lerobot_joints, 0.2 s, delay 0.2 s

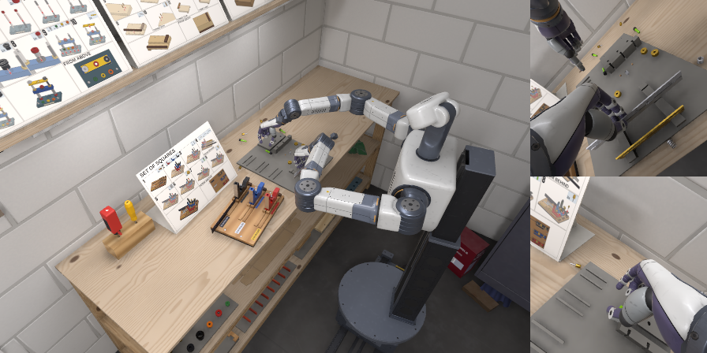R joints 85 38 -85 73 69 -54 51, 733 -198 103, 3 25 -97, 100 -10 0, 20, tips 15 22 124, 15 71 125, 6 44 74, -10 40 66, -21 39 59. L joints 84 2 -92 91 50 -73 70, 521 -158 61, -1 0 -100, -91 42 1, 0, tips 16 -39 124, 22 -53 126, 4 -51 124, -12 -48 122, -28 -49 110. Torso joints 668. Base. Camera 216 1123 1253, 26 -67 -70, -93 -36 -1
{"right_j1.pos": 85.2, "right_j2.pos": 38.1, "right_j3.pos": -85.4, "right_j4.pos": 73.4, "right_j5.pos": 68.8, "right_j6.pos": -54.1, "right_j7.pos": 51.1, "right_grip.pos": 21, "right_thumb_x.pos": 15.0, "right_thumb_y.pos": 22.0, "right_thumb_z.pos": 124.1, "right_index_x.pos": 14.9, "right_index_y.pos": 71.2, "right_index_z.pos": 124.9, "right_middle_x.pos": 6.2, "right_middle_y.pos": 43.5, "right_middle_z.pos": 74.1, "right_ring_x.pos": -9.7, "right_ring_y.pos": 39.9, "right_ring_z.pos": 65.8, "right_little_x.pos": -21.0, "right_little_y.pos": 38.6, "right_little_z.pos": 59.2, "left_j1.pos": 83.7, "left_j2.pos": 2.2, "left_j3.pos": -91.9, "left_j4.pos": 90.9, "left_j5.pos": 49.6, "left_j6.pos": -73.2, "left_j7.pos": 70.1, "left_grip.pos": 0, "left_thumb_x.pos": 16.0, "left_thumb_y.pos": -39.3, "left_thumb_z.pos": 124.0, "left_index_x.pos": 22.3, "left_index_y.pos": -52.6, "left_index_z.pos": 126.1, "left_middle_x.pos": 3.7, "left_middle_y.pos": -51.0, "left_middle_z.pos": 124.4, "left_ring_x.pos": -12.3, "left_ring_y.pos": -47.9, "left_ring_z.pos": 121.9, "left_little_x.pos": -27.9, "left_little_y.pos": -49.3, "left_little_z.pos": 109.6, "t1.pos": 667.5, "forward.pos": 0.0, "left.pos": 0.0, "turn_left.pos": 0.0}

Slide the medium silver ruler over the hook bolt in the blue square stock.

{"right_j1.pos": 85.2, "right_j2.pos": 38.1, "right_j3.pos": -85.4, "right_j4.pos": 73.4, "right_j5.pos": 68.8, "right_j6.pos": -54.1, "right_j7.pos": 51.1, "right_grip.pos": 21, "right_thumb_x.pos": 15.2, "right_thumb_y.pos": 21.2, "right_thumb_z.pos": 124.0, "right_index_x.pos": 14.7, "right_index_y.pos": 70.9, "right_index_z.pos": 124.8, "right_middle_x.pos": 6.1, "right_middle_y.pos": 43.7, "right_middle_z.pos": 73.8, "right_ring_x.pos": -9.8, "right_ring_y.pos": 39.9, "right_ring_z.pos": 65.7, "right_little_x.pos": -21.1, "right_little_y.pos": 38.8, "right_little_z.pos": 58.8, "left_j1.pos": 84.2, "left_j2.pos": 2.2, "left_j3.pos": -91.3, "left_j4.pos": 91.0, "left_j5.pos": 50.2, "left_j6.pos": -73.7, "left_j7.pos": 69.8, "left_grip.pos": 0, "left_thumb_x.pos": 16.5, "left_thumb_y.pos": -52.6, "left_thumb_z.pos": 119.0, "left_index_x.pos": 20.7, "left_index_y.pos": -42.5, "left_index_z.pos": 122.1, "left_middle_x.pos": 3.9, "left_middle_y.pos": -49.4, "left_middle_z.pos": 123.6, "left_ring_x.pos": -11.9, "left_ring_y.pos": -45.9, "left_ring_z.pos": 121.0, "left_little_x.pos": -27.8, "left_little_y.pos": -49.3, "left_little_z.pos": 109.6, "t1.pos": 667.5, "forward.pos": 0.0, "left.pos": 0.0, "turn_left.pos": 0.0}
